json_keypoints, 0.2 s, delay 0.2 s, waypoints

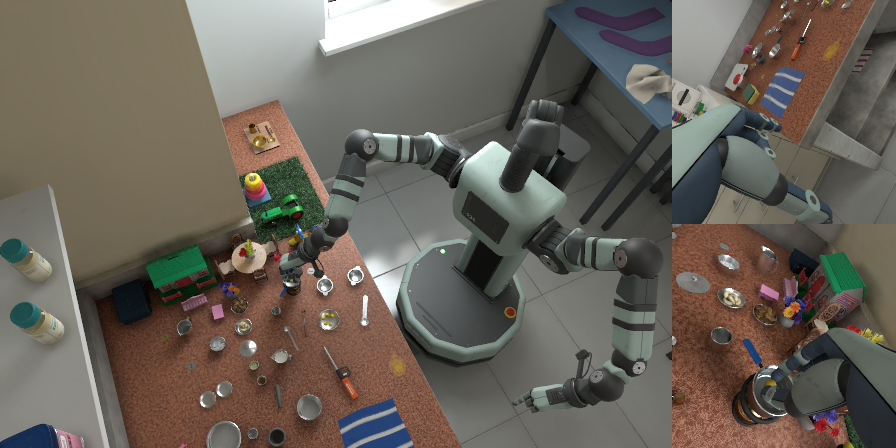R 628 -279 86, 17 18 -97, 70 -72 -1, 2, tips 13 29 104, 13 49 105, 6 37 61, -8 34 54. L 402 419 193, 0 0 -100, -82 58 0, 61, tips 12 10 103, 13 -89 104, 5 -37 62, -8 -34 55. Base. Camera 941 313 1557, -32 -38 -87, -75 66 -1
{"right": {"points": [607.0, -300.9, 201.8, 620.2, -271.5, 85.7, 635.3, -287.1, 85.5], "thumb": [12.8, 28.8, 104.1], "index": [13.2, 49.4, 105.3], "middle": [5.7, 36.7, 61.1], "ring": [-8.4, 33.9, 54.3]}, "left": {"points": [401.9, 418.8, 312.8, 369.6, 442.7, 192.7, 435.4, 395.9, 192.9], "thumb": [12.5, 10.4, 103.3], "index": [12.8, -89.3, 103.7], "middle": [5.2, -36.6, 62.2], "ring": [-8.4, -34.0, 55.4]}, "base": [0.0, 0.0, 0.000]}

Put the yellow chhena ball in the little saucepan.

{"right": {"points": [607.0, -301.7, 199.5, 618.9, -270.6, 83.4, 637.2, -289.5, 83.2], "thumb": [12.8, 25.8, 104.1], "index": [13.2, 52.6, 105.4], "middle": [5.6, 36.6, 61.1], "ring": [-8.4, 33.9, 55.3]}, "left": {"points": [402.0, 418.1, 313.1, 369.6, 442.3, 193.1, 435.2, 395.2, 193.1], "thumb": [12.5, 10.5, 103.5], "index": [12.8, -90.0, 103.7], "middle": [5.2, -36.6, 62.3], "ring": [-8.4, -34.0, 54.6]}, "base": [0.0, -0.3, 0.000]}
